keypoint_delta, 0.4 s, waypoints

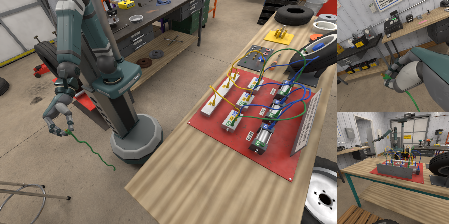R -390 419 277, 57 44 -69, -80 9 -60, 8, tips 16 34 124, 24 56 126, 7 58 125. Base. Camera 1570, -7 78 62, 100 8 0

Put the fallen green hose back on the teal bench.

R500500500494500495506498504t501515495i499493498m499494497 B565500500
